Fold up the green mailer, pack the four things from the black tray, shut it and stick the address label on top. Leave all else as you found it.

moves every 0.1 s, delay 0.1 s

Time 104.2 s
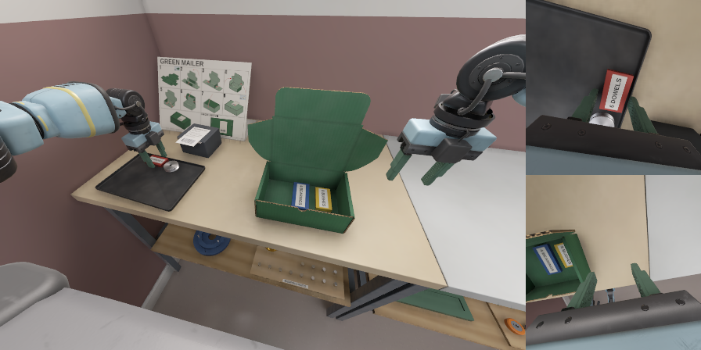C546 R579570313502600501598498481062e621518248 L400605370500600501530499595054e389536294 E512545

hold
L500507499498500500479
hold
hold
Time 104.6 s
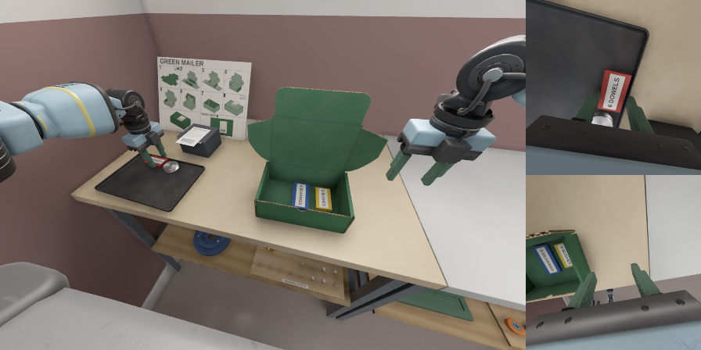C546 R579571313502600501598498481062e620518248 L401605370501600502530498595042e389536294 E512545

hold
L499498497
L499482497
L500474499
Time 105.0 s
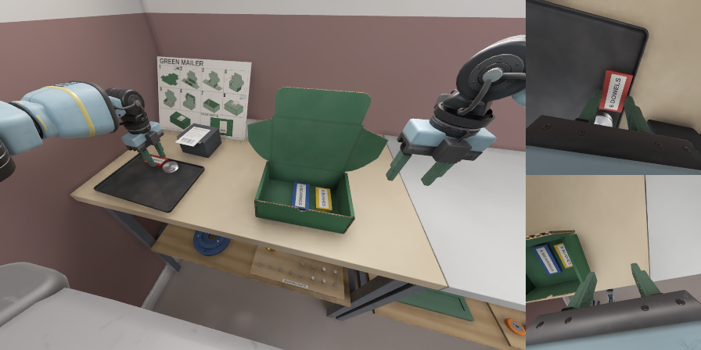C546 R579571313502600501598498481062e621518248 L400604369500600500530500595041e389536294 E512545

L500483500
L500496500
hold
hold
